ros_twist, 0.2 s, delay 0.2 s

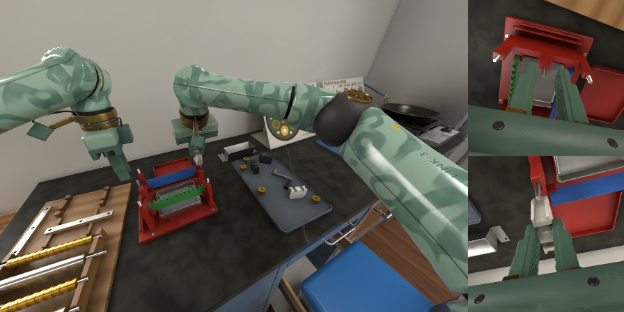R 593 7 1084, 31 8 -95, -25 97 0, 16. L 517 183 1097, -4 0 -100, 97 26 -4, 22. Base. Head -12 34. Camera 170 -19 1347, 81 -18 -57, -21 -98 0

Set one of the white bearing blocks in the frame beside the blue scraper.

right_twist: {linear: {x: -0.001, y: -0.002, z: -0.028}, angular: {x: 0.00, y: 0.00, z: 0.00}}
right_gripper: {position: 0.000}
left_twist: {linear: {x: 0.000, y: 0.000, z: 0.000}, angular: {x: 0.00, y: 0.00, z: 0.00}}
left_gripper: {position: 0.022}
cmd_vel: {linear: {x: 0.000, y: 0.000}, angular: {z: 0.00}}
head: {pan: 0.00, tilt: 0.00}
